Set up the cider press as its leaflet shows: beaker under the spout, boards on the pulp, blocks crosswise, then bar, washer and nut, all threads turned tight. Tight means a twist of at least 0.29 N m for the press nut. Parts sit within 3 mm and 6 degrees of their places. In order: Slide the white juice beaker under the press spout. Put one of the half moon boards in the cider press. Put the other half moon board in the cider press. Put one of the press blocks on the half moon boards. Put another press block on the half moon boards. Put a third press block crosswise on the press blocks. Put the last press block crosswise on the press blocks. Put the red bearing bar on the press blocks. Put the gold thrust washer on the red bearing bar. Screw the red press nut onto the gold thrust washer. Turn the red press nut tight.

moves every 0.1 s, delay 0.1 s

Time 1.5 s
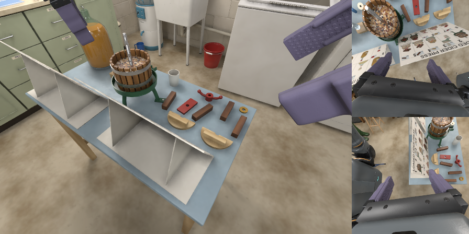C549 R528522284443578526543501590094e584507199 L447540351520598509547499412094e433491268 E534549

hold
R500498500 L500498500
R500494500e500494500 L500494500e500494500
R500488500e501488500 L500488500e502487500
R500482500e501482500 L500482500e501482500
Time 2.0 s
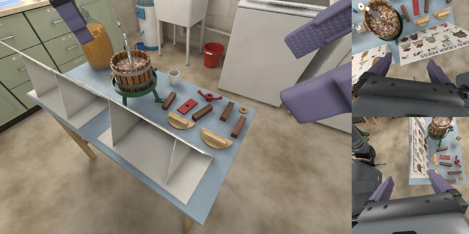C549 R528521284443578526543501590094e584506199 L447539351520598509547499412094e433491268 E534549

R500478500e498479500 L500478500e497480500
R500475500e496477500 L500475500e493480501
R500476500e496477500 L500476500e495480501
R500479500e499479499 L500479500e499480500
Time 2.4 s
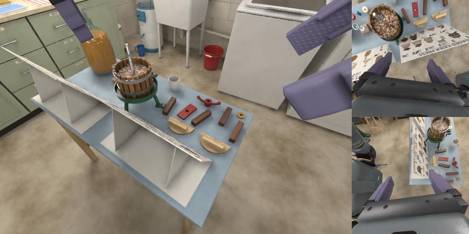C549 R527520284443578526543501590094e583505199 L447538351520598509547499412094e431491268 E534549

R500481500e500480499 L500480500e500480500
R500482500e502481500 L500482500e501480500
R500481500e501481500 L500481500e501480500
R501480500e500480500 L500480500e500480500
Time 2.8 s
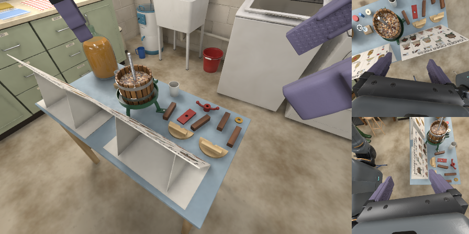C549 R527520284443578526543501590094e583506199 L447538351520598509547499412094e431491268 E534549

R500479500e500480500 L500480500e500480500
R500480500e500480501 L500480500e500480500
R500481500e501481501 L500481500e501480500
R500481501e501481500 L500481501e501480500
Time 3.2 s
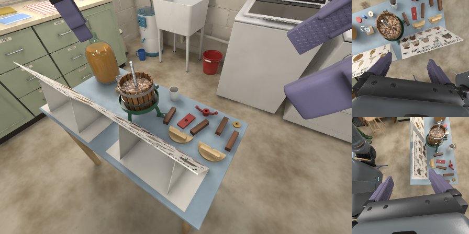C549 R527520284443578526543501590094e583506199 L447538351520598509547499412094e431491268 E534549

R500480500e500480500 L500480500e500480500
R500480500e500480500 L500480500e500480500
R500481500e501481500 L500481500e502480500
R500485500e504483500 L500485500e507480500
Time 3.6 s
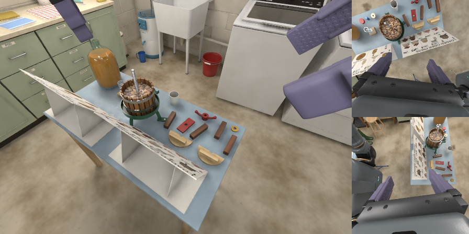C549 R527520284443578526543501590094e583506199 L447538351520598509547499412094e431491268 E534549

R500491500e505489500 L500491500e507484499
Le503493499
hold
R500499500
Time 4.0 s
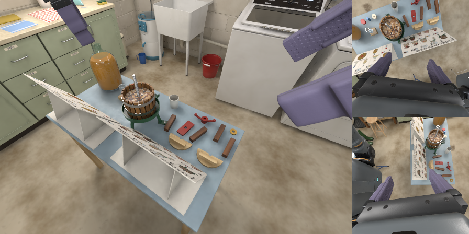C549 R527522284443578526543501590094e585507199 L447540351520598509547499412094e433491268 E534549

hold
L500499500
hold
B501505500
B504512500
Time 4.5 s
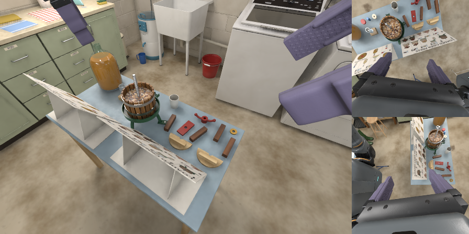C549 R528522284443578526543501590094e584507199 L447540351520598509547499412094e433491268 E534549

B506520500
B508528500
B510536500
B512542500
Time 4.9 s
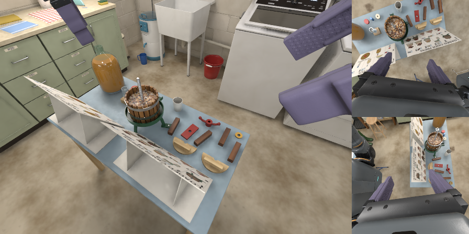C549 R528522284443578526543501590094e584507199 L447540351520598509547499412094e433491268 E534549

B514548500
B515553500
B516557500
B517560500
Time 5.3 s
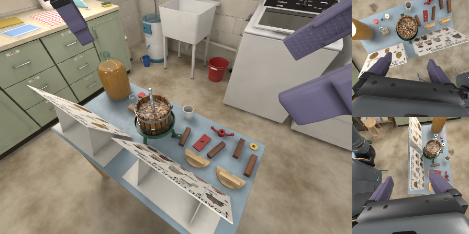C549 R528522284443578526543501590094e584507199 L447540351520598509547499412094e433491268 E534549

B518563500
B518565501
B519566501
B519565500
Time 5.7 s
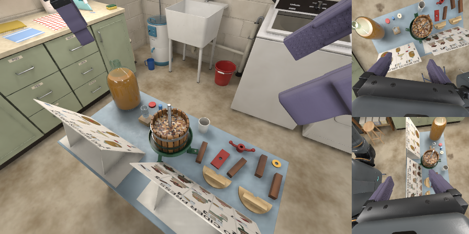C549 R527522284443578526543501590094e584507199 L447540351520598509547499412094e433491268 E534549

B518564500
B517561500
B517558500
B516554500
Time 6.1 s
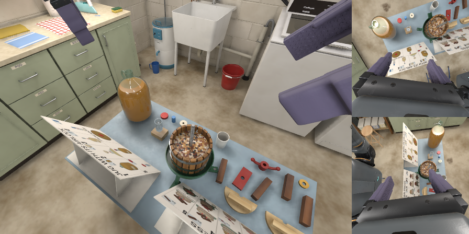C549 R527522284443578526543501590094e584507199 L447540351520598509547499412094e433491268 E534549

B514550500
B512544500
B511538500
B509531500
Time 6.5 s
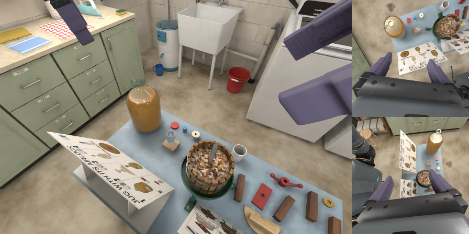C549 R528522284443578526543501590094e584507199 L447540351520598509547499412094e433491268 E534549

B507523500
B504515500
B502508500
hold
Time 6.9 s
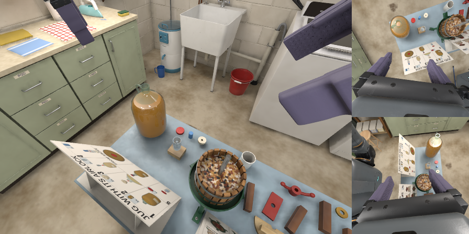C549 R528522284443578526543501590094e584507199 L447539351520598509547499412094e433491268 E534549

hold
hold
hold
hold
E491501
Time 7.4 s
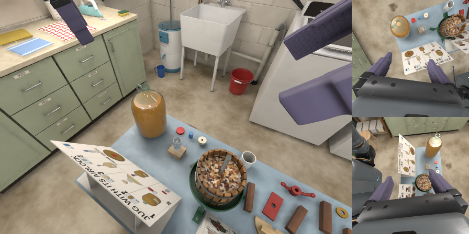C549 R528522284443578526543501590094e584507199 L447540351520598509547499412094e433491268 E534549

E469502
E437504
E404505
E378507
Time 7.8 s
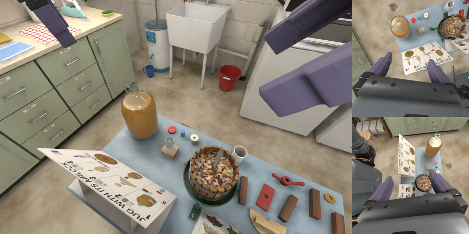C550 R518521288440578516527501596094e589506213 L428539340518598512561499421094e428491256 E524550

E363508
E360508
E371508
E394507
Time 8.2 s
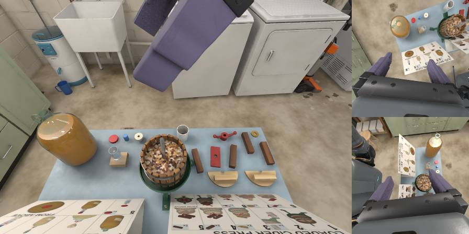C551 R484521289441578480469501595094e584506266 L380539281508598520595499469094e427490212 E490552

E427505
hold
hold
hold
